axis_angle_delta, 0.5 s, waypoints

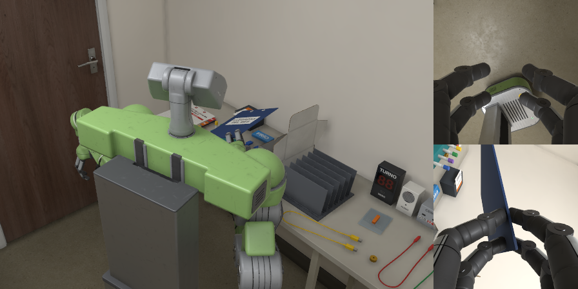R 555 140 294, 82 58 3, -25 29 92, 0, tips 18 -5 145, 18 7 146, -18 7 146, -18 -5 146. L 234 622 106, 0 0 -100, 90 -44 0, 33, tips 18 25 147, 18 -25 147, -18 -25 147, -18 25 147. Base. Camera -698 -557 1198, 71 44 -55, 54 -84 2

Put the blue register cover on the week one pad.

right position: -6.2 15.6 -10.6; rotation: 0.93 0.33 -0.15 31.7; thumb: 0.0 2.2 -1.3; index: 0.0 -3.7 -2.6; middle: 0.0 -3.7 -2.8; ring: 0.0 3.6 -2.5
left position: 0.0 0.0 0.0; rotation: -0.72 -0.66 0.20 0.1; gripper: 3.4; thumb: 0.0 0.0 0.0; index: 0.0 0.0 0.0; middle: 0.0 0.0 0.0; ring: 0.0 0.0 0.0
base: 0.0 0.0 0.0
